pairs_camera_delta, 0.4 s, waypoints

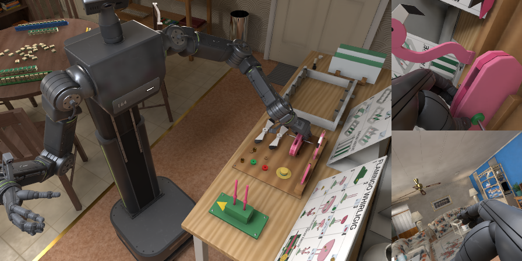R -349 182 689, 98 14 13, 6 40 -91, 81, tips 13 -10 103, 18 89 104, 3 90 105, -11 90 102, -24 88 86. L 451 20 1247, 32 32 89, -83 -36 43, 17, tips 13 -23 104, 20 -54 105, 5 -52 105, -8 -34 52, -17 -33 47. Base. Camera 981, -4 -71 -70

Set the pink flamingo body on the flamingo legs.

R: position x=+0 y=+0 z=+0 rotation rx=-0.1 ry=+0.1 rz=+0.0 | L: position x=-1 y=-8 z=-7 grip=-15 thumb thumb_x=+2 thumb_y=-24 thumb_z=-9 index index_x=-2 index_y=+12 index_z=-4 middle middle_x=-1 middle_y=+12 middle_z=-5 ring ring_x=+0 ring_y=+0 ring_z=-4 little little_x=+0 little_y=-1 little_z=-4
